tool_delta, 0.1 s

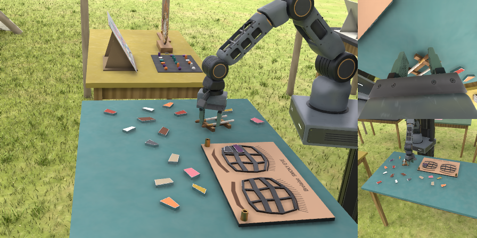R 140 587 1350, 0 100 -1, -97 0 22, 47. Base. Camera 1441, 2 40 92, 100 -5 0

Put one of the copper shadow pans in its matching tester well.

R456541500499499521500
